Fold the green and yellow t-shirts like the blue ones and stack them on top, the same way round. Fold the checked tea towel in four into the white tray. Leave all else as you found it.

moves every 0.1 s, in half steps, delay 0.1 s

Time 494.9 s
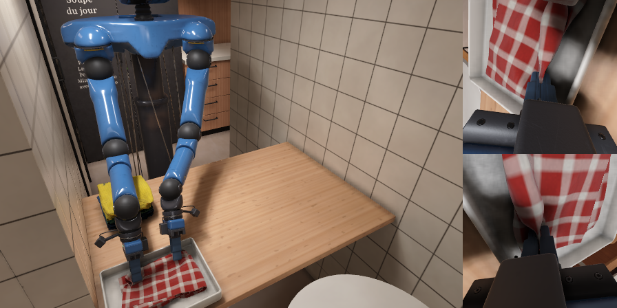C531 R428704393511590458545458422007e390645491 L458702411512580441455557569004e457643524

R491504505503502503500
R494504503501502501500
hold
hold
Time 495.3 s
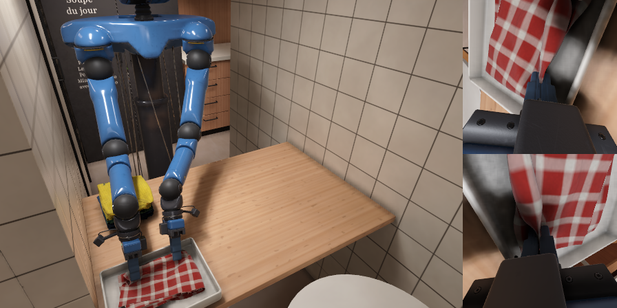C531 R427704394510590458545459421007e390646492 L458702411512580441455557569004e457642524

R497498500 L501496499
R497490500499500501500 L501492499
R501480499497500500500 L501484499499500499500
R506472497496498499500 L500480497
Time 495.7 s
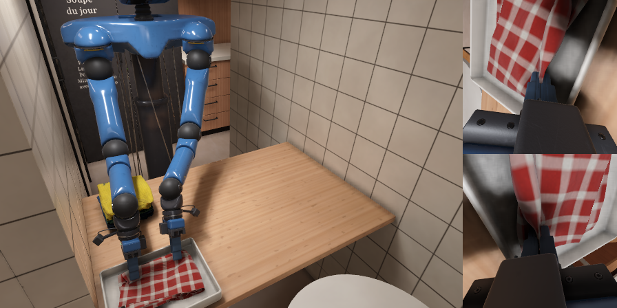C531 R427701394510590458545458421007e390646492 L458700411512580441455558568004e457643525

R506466497496498499500 L500476497497498500500
R506466494494498497500 L501474496494496500500
R506468492493498498500 L502478493494498500500
R507470487493496498500 L504478490494498500500
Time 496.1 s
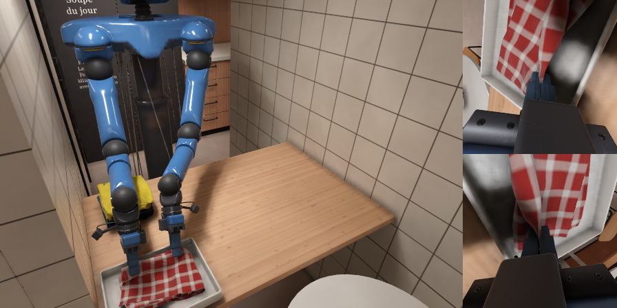C531 R429694393512588454545454424007e389647493 L458695410513578438455560566004e457643525

R512468483493496498500 L506478489494498500500
R512468480490496498500 L507478487494496500500
R513468479490494498500 L507476485493496501500
R515468475490494498500 L506476483493496501500
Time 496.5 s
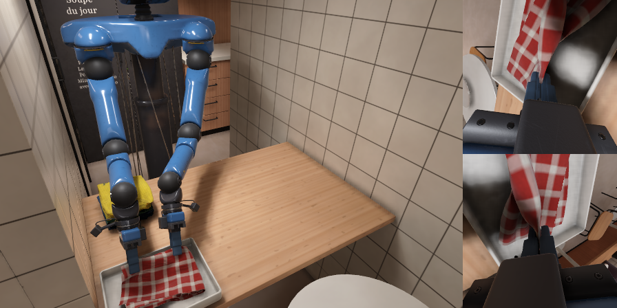C531 R431688388515585449548449429007e390645491 L460691407515575435453563562004e458642524

R515470475490494498500 L506478483492496500500
R513476476490494498500 L507482485492498500500
R515476475489494497500 L507484485490498501500
R518474472489494497500 L509482480490496501500
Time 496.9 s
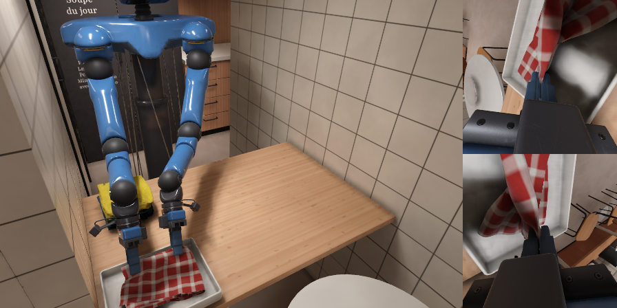C531 R434682382518580443550443435007e391642489 L461686403516570431451567556004e458641523

R517478475490494498500 L509484480493496501500
R517480475489494500500 L509486480493496501500
R516484476489496500500 L509490483493498501500
R515486478490496498500 L507490485493498501500
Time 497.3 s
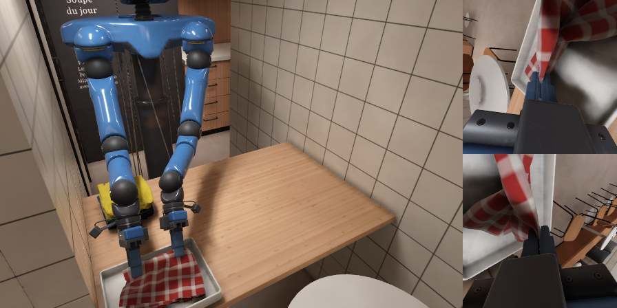C531 R438678377521575438552437442007e393639486 L463684399517567427449569551004e458638521

R513488476490496498500 L507490485493498501500
R513490476490496498500 L507492485493498501500
R513492479493496498500 L506494486493498501500
R512494480493496498500 L504494487494498503500
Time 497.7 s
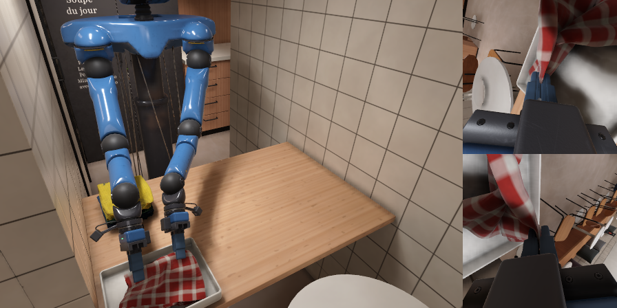C531 R441676371524571434553433448007e394634483 L465682395518563424448571547004e459636519

R509496486494498500500 L504496490496498501500
R506496492497498500500 L503498494
hold
hold
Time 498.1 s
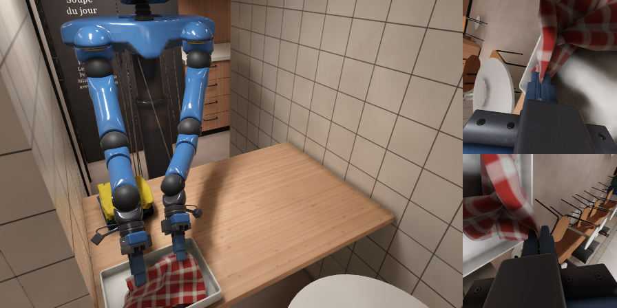C531 R443675369525569432554432450007e395632482 L465682393518562423447572545004e459634518

R500498500 L500498500
R500498500
hold
hold
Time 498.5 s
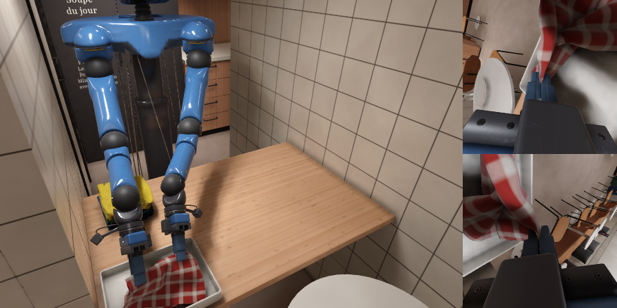C531 R443675369525569432554432450007e395632482 L465682393518562423447572545004e459634517

R500494500497500500500
R503490500496498501500 L499498501499498501500
R506486500496498501500
R507484499496498501500 L497500500500498503500
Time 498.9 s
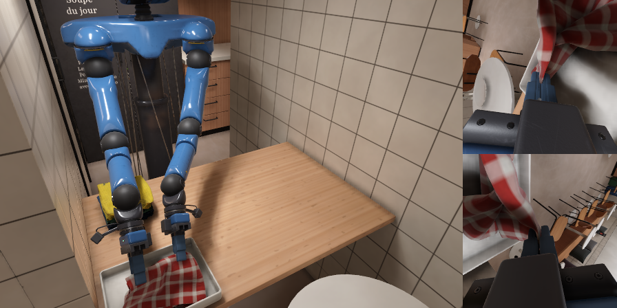C531 R443673369525568431555431453007e395633482 L465682393518561423446572544004e459634518

R507488496496496501500 L497502500500498503500
R507490493494496500500 L497500500499498504500
R507494493496496499500 L497500500
R509496492496496499500 L499500499500498503500
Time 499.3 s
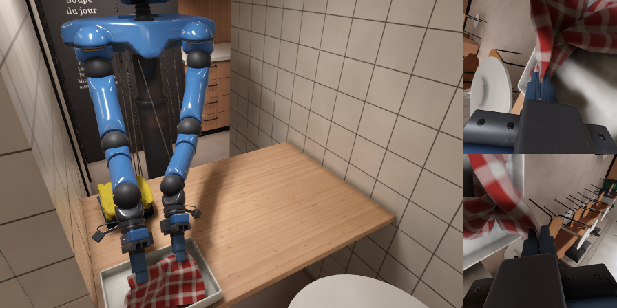C531 R445671368527565429556430457007e396632482 L465682393518562423444570544004e459634517

R509496492
R507498493497498500500 L499500501499498501500
hold
hold
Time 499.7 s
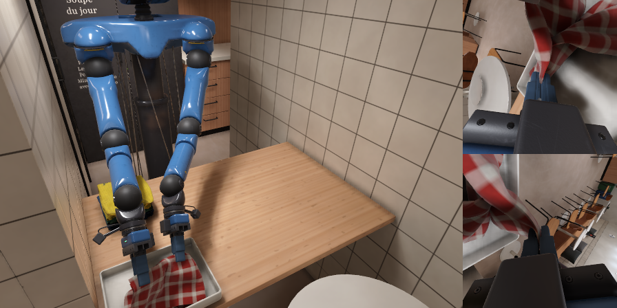C531 R446671366529564429557429459007e396629481 L465682393518561423442570542004e459633517

hold
hold
hold
hold
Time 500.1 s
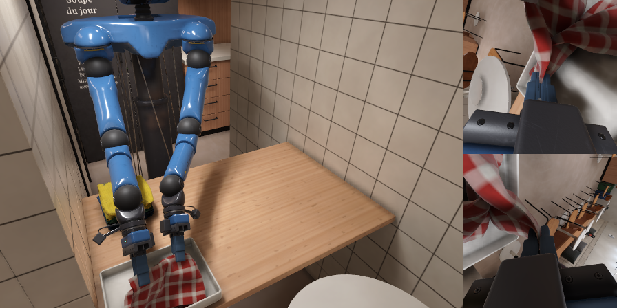C531 R446671366529564429557429459007e396629481 L464682393518561423442570542004e459633517

hold
hold
hold
hold
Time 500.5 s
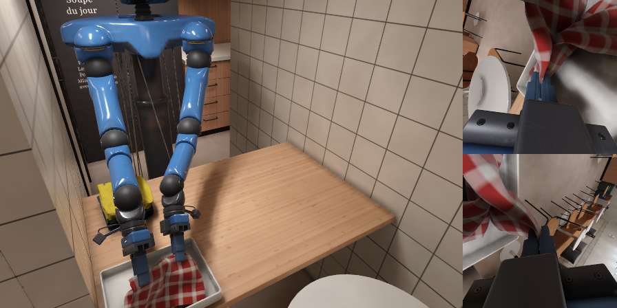C531 R446671366529564429557429459007e396629481 L465682393518561423442570542004e459633517

hold
hold
hold
hold
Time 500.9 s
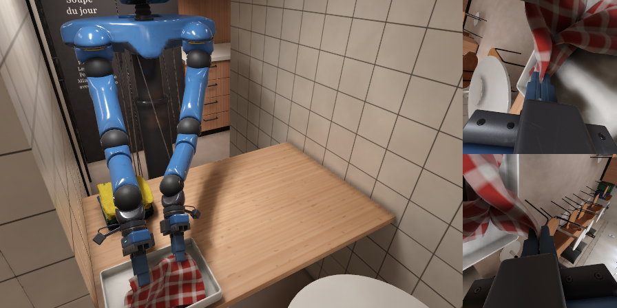C531 R446671366529564429557429459007e396629481 L465682393518561423442570542004e459633517

hold
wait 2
R501500501 L499502501
R503500503 L499504504501500501500
R504502504501498499500 L497508506503500503500
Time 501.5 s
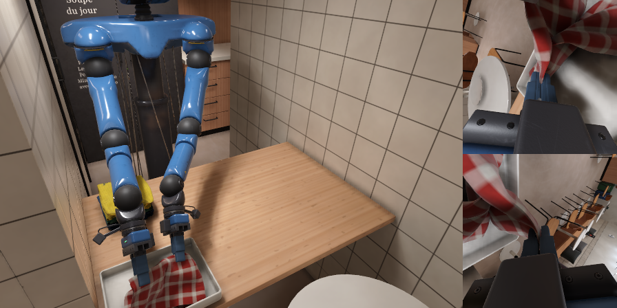C531 R447671366529564429557429459007e396630481 L464682393518562423442570543004e459633517

R506504506 L497510508503500503500
R506506506503498500500 L497512508503500503500
R507506507 L496516510503500503500
R507506507501498499500 L497516511503500503500
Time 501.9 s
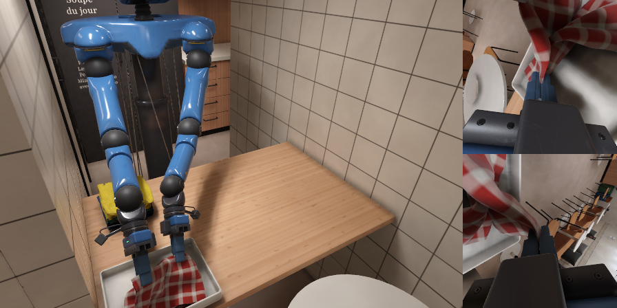C531 R448672367530565430557429459007e397629481 L464685395517564425441567544004e459635518

R507506510501498499500 L497516511503500503500
R504506510503498500500 L497516511504498501500
R503510511504498501500 L496516513504500501500
R501512513506498500500 L494518514504500501500
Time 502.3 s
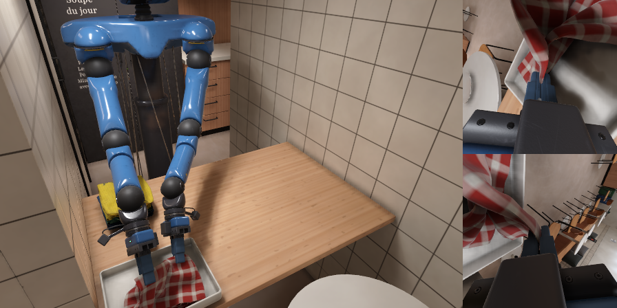C531 R449674369531566432557430458007e397631482 L463689397516566427439565546004e459636519

R503512514 L497520514504500501500
R503510514504500499500 L496520513503500503500
R503510514506500500500 L496518513503502503500
R501508510 L497512511
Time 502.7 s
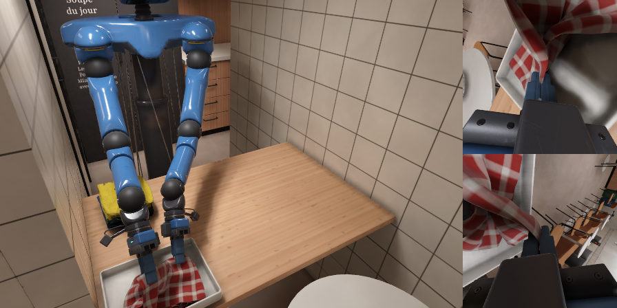C531 R450677372532569434557431456007e396633483 L462693400514568428438563547004e459638521

R500504506 L498506507503500500500
R500500503501500499500 L500502503
hold
L500500500
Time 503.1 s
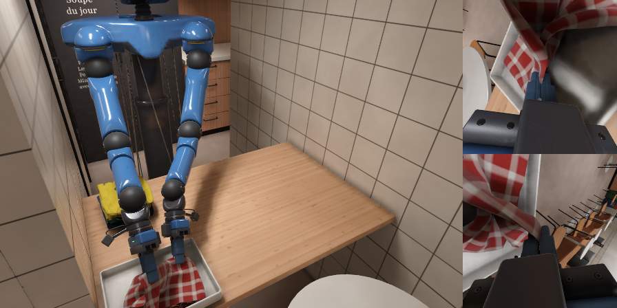C531 R450678373532569436557432455007e396633483 L462695401514569429439562549004e459639521

hold
hold
R499502504 L499502504
R497504506501500501500 L498504507501502499500
R497508508504502501500 L497508508504504499500
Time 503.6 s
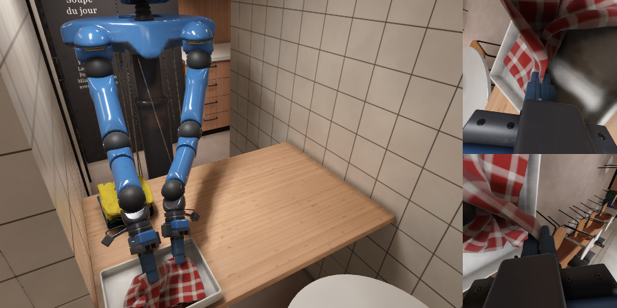C531 R449679374532570436557432455007e396634484 L462695402514569429439562549004e459639522

R496510510506502500500 L497512511506504497500
R494514514507502499500 L497516514507504496500
R493514515506504500500 L495516515507506496500
R493512515506504500500 L495514515507506496500
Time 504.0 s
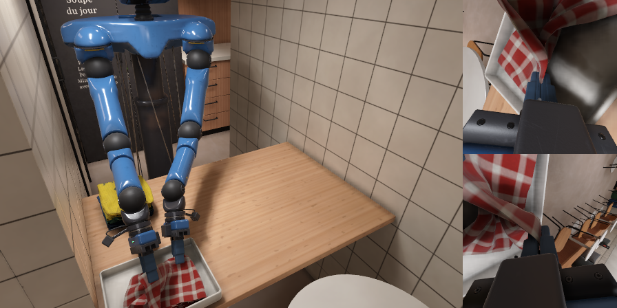C531 R448681376531573438557434451007e396636485 L461698404513572432442561553004e458640523

R493510515506504500500 L497512517506506497500
R491508514506504500500 L495508515507504499500
R493508515506504500500 L495508515507504499500
R491508517506504500500 L495508515507504496500
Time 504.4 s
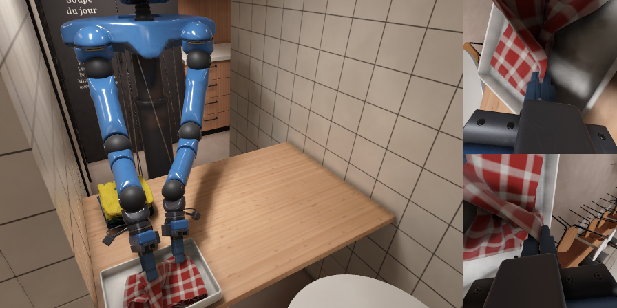C531 R447684380529575441556437446007e395638487 L460700407512575435445560558004e458642524

R491508517504504501500 L495508515507504496500
R490506515504504501500 L495506515507504499500
R491506514504502501500 L495506515507504499500
R493504510504502501500 L497504511504504499500
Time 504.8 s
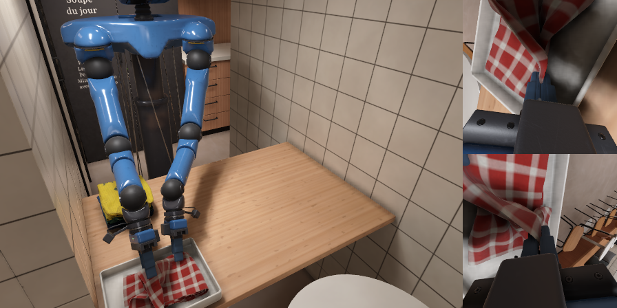C531 R445686384526578443554439442007e394641489 L459702410512578438448558563004e458644526

R496502507 L497504508
hold
L500502503503500500500
hold
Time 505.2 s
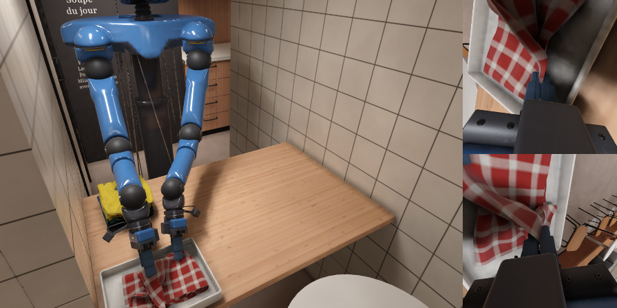C531 R444687385525579444555440441007e394642490 L458702412511578439449557564004e458645526

hold
hold
R497502500500502500500
R493506501501502499500
R490512504501502499500
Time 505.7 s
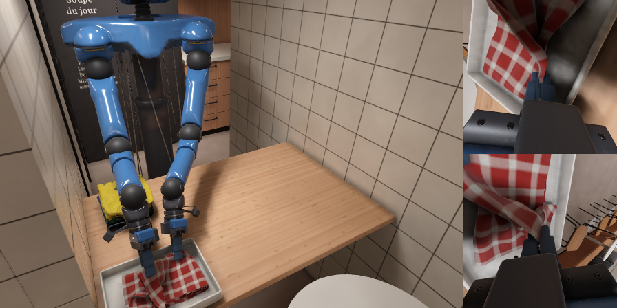C531 R444687385525579444554440441007e394642490 L458702412511579439449557565004e458644526

R487516504501504499500
R484520504503504500500
R483522505503504500500
R486522505503504500500
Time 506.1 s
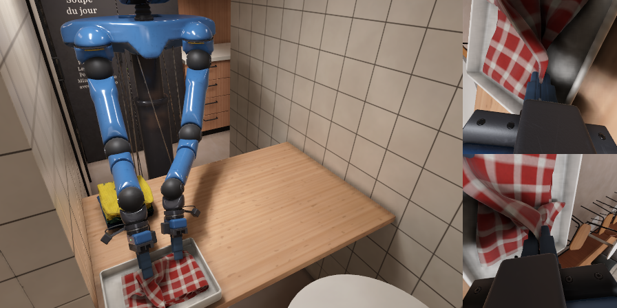C531 R441691386524579444552441439007e392644491 L459702412511579440449557565004e458644526

R486520505503504500500
R486518505503506500500
R487516504501506499500
R489514505503506500500
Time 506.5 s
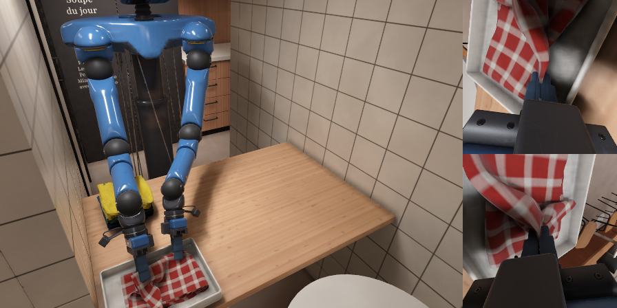C531 R438695387522580445550442435007e391646492 L459702412511579440449557565004e458644526

R489512505503506500500
R490512507503504500500
R490512507504504499500
R489510508503504497500
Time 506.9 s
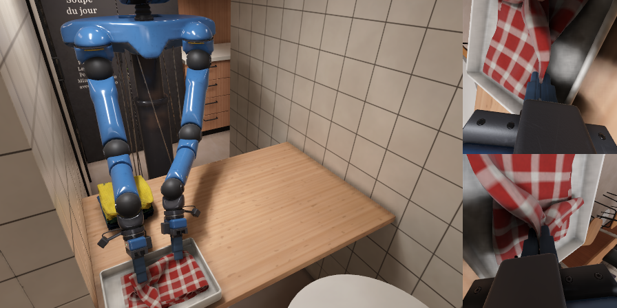C531 R435698388520581446547443432007e390647493 L459702412511579440449557565004e458644526

R487508510503504497500
R490508510503506497500
R493506510
R493506510503502500500
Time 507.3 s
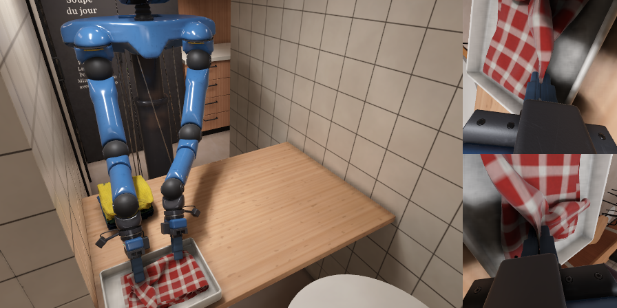C531 R433700390520582447543444429007e389649495 L459702412511579440449557565004e458644526

R494502506503502500500
hold
L500500500
R500500500
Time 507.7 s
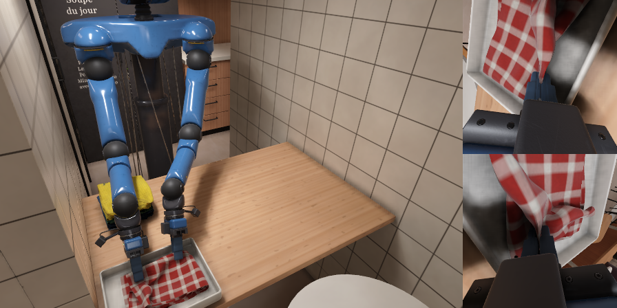C531 R432701391520583447542444428007e388649495 L459702412511579440449557565004e458644526

hold
hold
R499500501500502500500
R496500504501504499500 L500500500501502499500
R493500507501506499500 L499500499
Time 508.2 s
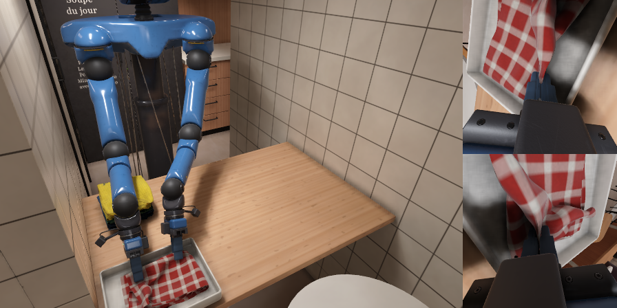C531 R431701391519583448541445428007e388650495 L459702412511579440450557565004e458644526

R490500507504508499500 L497500500501502499500
R491502508504508499500 L497500500501504496500
R490500507504508499500 L496500499
R491500508504508499500 L496500499503502497500
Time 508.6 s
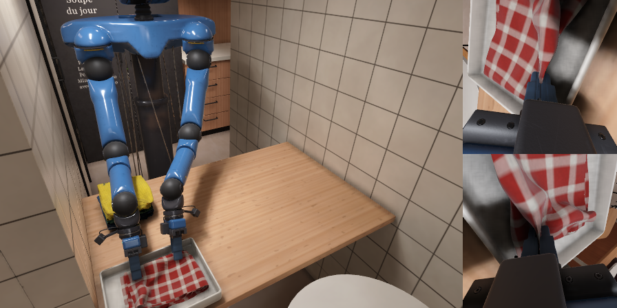C531 R429701393517584449536446424007e388651496 L458702411512579440452557567004e458644525

R493500507504510499500 L499500499503504497500
R493502507504508499500 L499500499
R493500507504508499500 L499500499501502499500
R494500506 L497498500501502499500
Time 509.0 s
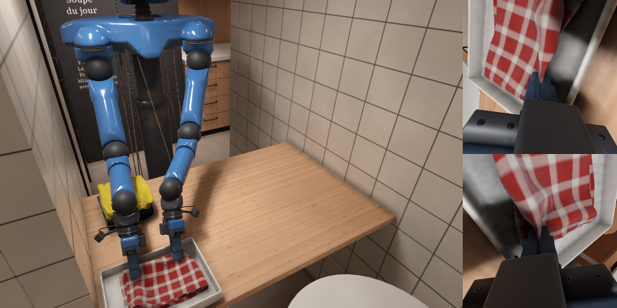C531 R428701394515586451530448420007e387651497 L458702411512580441455557568004e457642524

R496500504501504499500 L497498500
hold
hold
L500500500
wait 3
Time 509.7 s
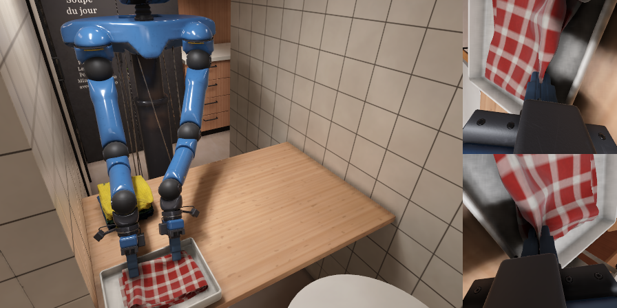C531 R427701395514586451528449419007e387652497 L457702411512580441455557569004e457642524

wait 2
R500498500500504500500
R499498501503506500500
R497498500504510499500 L499500499
R497498500504514496500
R497500500504514496500 L497500500
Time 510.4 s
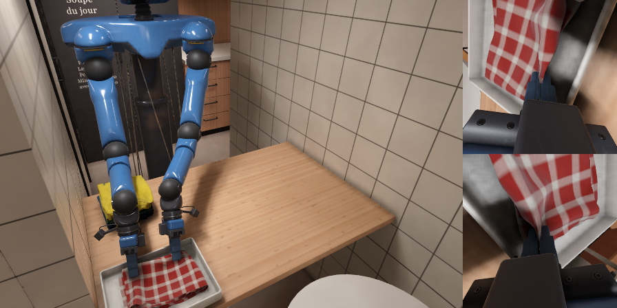C531 R427701395512587452523450416007e388651496 L457702411512580441455557569004e457642524

R497500500504514496500 L497500500
R499498501504510496500
R499498501504506499500 L499500499
R499500501503504500500
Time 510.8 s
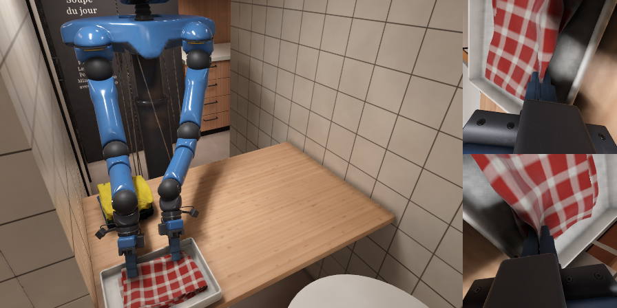C531 R426701395511588454514453413007e388650495 L457702411512580441455557569004e457642524

R500500500
hold
hold
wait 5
R501492496500500500520 L501492496500500500523
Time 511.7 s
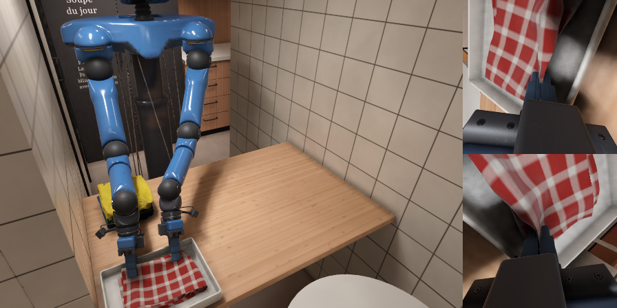C531 R426701395510588454513453413007e388649495 L457702411512580441455557569004e457641524

R506486492 L504486493
R506486492 L504486493
R503490497 L503490497
R501492499499498501500 L501490499
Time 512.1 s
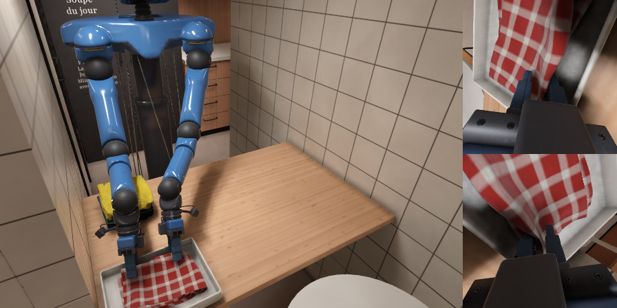C531 R427698393510588454513453412027e389648493 L457700409512580441455557569027e457640523

R503490500499496501500 L503490500
R501486501499496501500 L501486501
R500484503499496501500 L501484504
R499482504499494501500 L501480504
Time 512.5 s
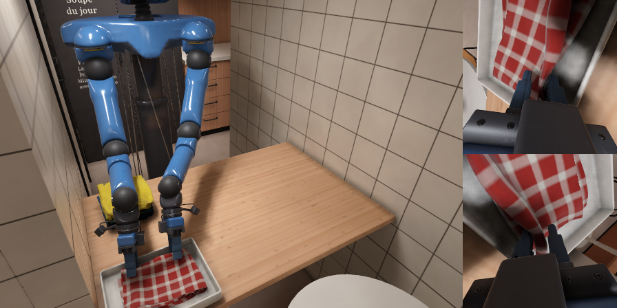C531 R427696393510588454516453413027e389648494 L458697410512580441455557569027e457641523

R500476506497494503500 L501476507
R500474506499492504500 L500474508
R500472506499490504500 L500474508
R499468504499490504500 L501470513
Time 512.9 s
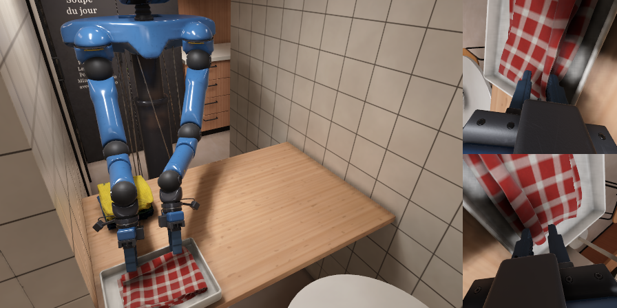C531 R427690394511588453523452415027e389649495 L458692411512580441455557569027e458644525

R497466508499488504500 L504466516
R498460510497484506500 L505460520503500500500
R500456511498482507500 L507456521
R500458511500482508500 L507460524
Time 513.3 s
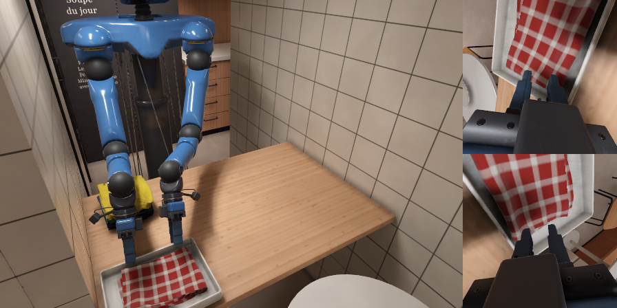C531 R427682397512587453534452419027e388650495 L459683415512581442455557569027e458647528

R500462508500482506500 L507464521501500501500
R500470506499486504500 L505472514
R500480503500492503500 L504482510
R500492503 L501492507
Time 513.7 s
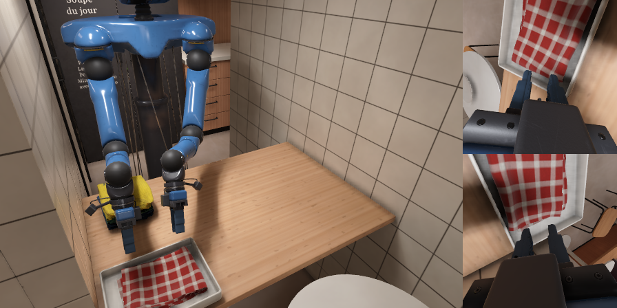C531 R427675398514588454544453424027e388649495 L460677419511581442455556570027e459649530

hold
hold
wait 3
L499498499
hold
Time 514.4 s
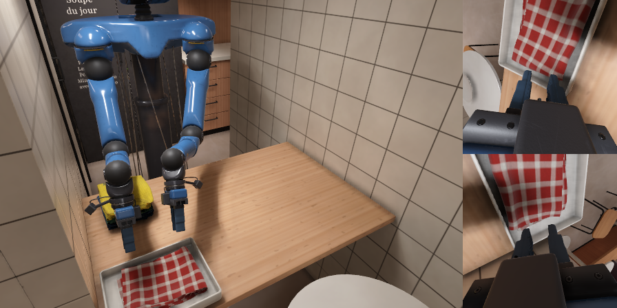C531 R427675398514588454544453424027e388649494 L460677419511581442455556570027e459649530

hold
hold
R503506500 L500506497501500499500
R506516497 L502514493
R509530495500498497500 L502526484503500497500
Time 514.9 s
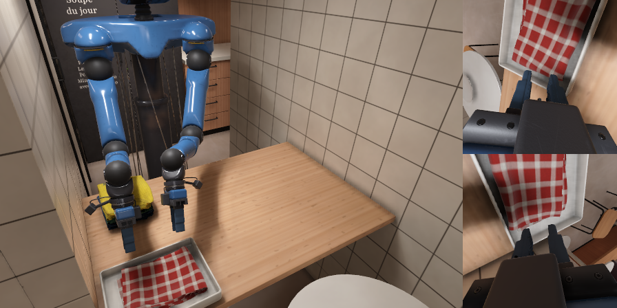C531 R427676398514588454544453424027e389649495 L460677418512581443455556570027e459648529

R511542495500498494500 L503538480504498496500
R513550493502498493500 L503542477503498497500
R513552493 L502546476503498497500
R513548493501498496500 L503544477503500497500
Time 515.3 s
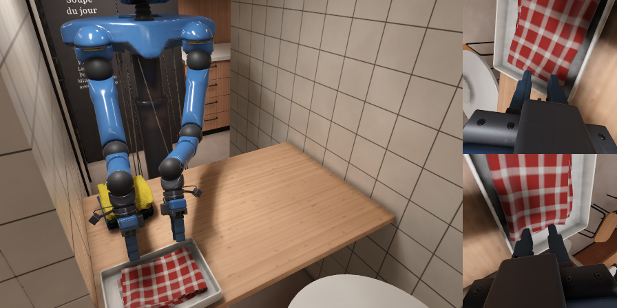C531 R430686396518588455544452424027e388649495 L461686414514582445456555571027e458643525

R511544495 L503540483503500497500
R507534496500500497500 L503532489
R506526497 L502522493
R503520497 L501518499
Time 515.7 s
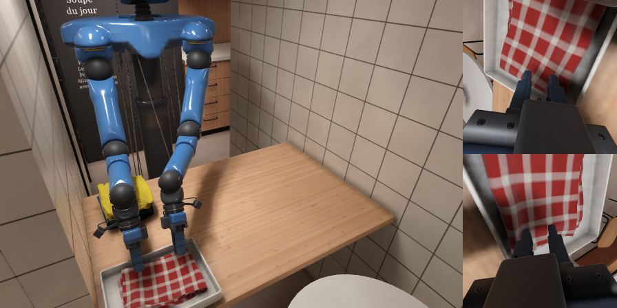C531 R432695395520588456543452424027e389649494 L461695410516583447456554572027e458638521

R501516499 L501516499
R500516500 L501516499501500499500
R500516500 L501514499
R500512497 L500514500
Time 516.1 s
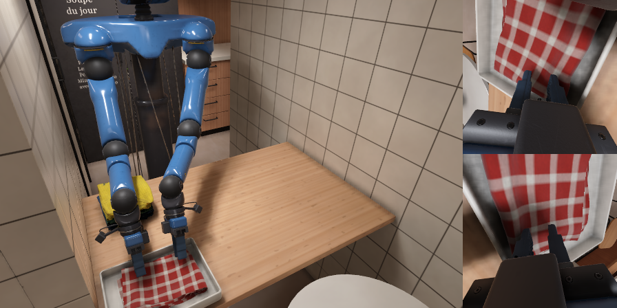C531 R432699395520588456543452424027e389648494 L462698410516583447457554572027e458636519

R500510497 L500510500
R500506500 L500506500
R500502500 L500504500
L500502500
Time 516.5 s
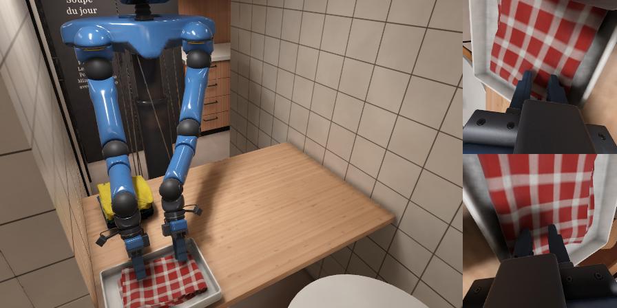C531 R432701394520587456543452424027e389648493 L462701410516583447457554572027e458635519

R500500500
hold
hold
R501494501 L499496501
R500488503 L499490501
